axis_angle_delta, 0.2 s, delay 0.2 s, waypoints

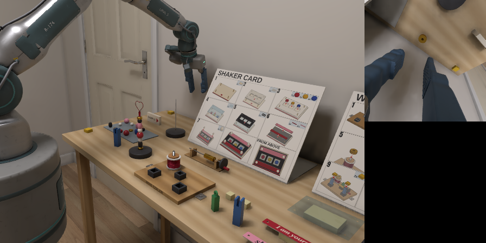R 715 247 969, 25 20 -95, -65 76 -1, 40. Base. Camera 177 -872 1245, 38 87 -32, 92 -40 2

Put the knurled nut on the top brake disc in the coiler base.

position: 0.9 0.8 -5.8; rotation: -0.08 -0.55 0.83 0.2
base: 0.1 0.0 0.0
